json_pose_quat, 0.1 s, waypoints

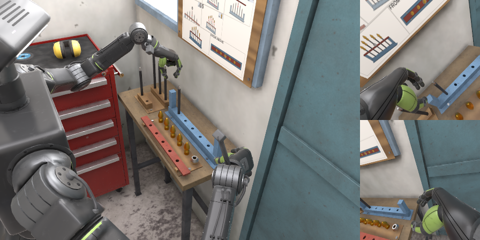R 522 -130 184, 8 77 -64, 99 -10 1, 46, tips 15 16 124, 24 77 125, 6 77 125, -10 40 66, -21 39 59. L 581 344 219, 8 -2 -100, -97 22 -9, 25, tips 15 -27 124, 24 -66 125, 6 -67 125, -10 -40 66, -21 -39 60. Base. Camera 78 -614 818, 39 69 -61, 87 -49 1
{"right": {"position": [0.522, -0.130, 0.184], "rotation": [0.283, -0.671, -0.608, -0.317], "gripper": 0.046, "thumb": [0.015, 0.016, 0.124], "index": [0.024, 0.077, 0.125], "middle": [0.006, 0.077, 0.125], "ring": [-0.010, 0.040, 0.066], "little": [-0.021, 0.039, 0.059]}, "left": {"position": [0.581, 0.344, 0.219], "rotation": [0.027, -0.625, 0.780, -0.033], "gripper": 0.025, "thumb": [0.015, -0.027, 0.124], "index": [0.024, -0.066, 0.125], "middle": [0.006, -0.067, 0.125], "ring": [-0.010, -0.040, 0.066], "little": [-0.021, -0.039, 0.060]}, "base": [0.000, 0.000, 0.000]}

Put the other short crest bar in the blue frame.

{"right": {"gripper": 0.045, "little": [-0.021, 0.039, 0.060]}, "left": {"position": [0.560, 0.402, 0.223], "rotation": [0.027, -0.713, 0.700, -0.023], "index": [0.024, -0.067, 0.125], "middle": [0.006, -0.068, 0.125], "little": [-0.021, -0.039, 0.059]}, "base": [0.000, 0.000, -0.001]}
